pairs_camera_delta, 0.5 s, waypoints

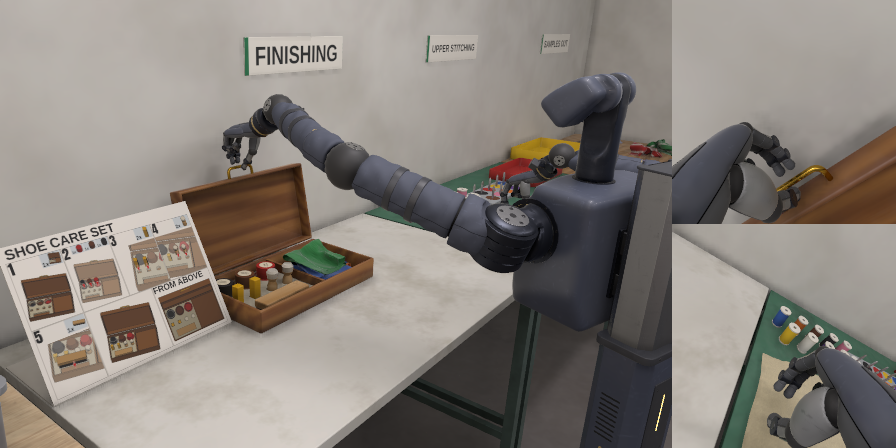R 548 -51 1862, -15 93 34, -61 -35 71, 25, tips 15 27 124, 24 67 125, 6 67 125, -10 40 66, -22 39 59. L -253 -164 1577, -26 84 48, 73 50 -47, 19, tips 15 -30 125, 23 -64 126, 6 -64 125, -10 -40 66, -22 -39 60. Base. Camera 680, 3 -94 -33

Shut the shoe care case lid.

R: position x=+0 y=+0 z=+0 thumb thumb_x=+0 thumb_y=+0 thumb_z=+0 index index_x=+0 index_y=+0 index_z=+0 middle middle_x=+0 middle_y=+0 middle_z=+1 ring ring_x=+0 ring_y=+0 ring_z=+0 little little_x=+1 little_y=+0 little_z=-1 | L: position x=-4 y=+12 z=+7 rotation rx=+0.3 ry=+0.1 rz=-0.3 grip=+1 thumb thumb_x=+0 thumb_y=+0 thumb_z=+0 index index_x=+0 index_y=+0 index_z=+0 middle middle_x=+0 middle_y=+0 middle_z=+0 little little_x=+0 little_y=+0 little_z=+0 | base forward=+0 left=+0 turn_left=+0.0
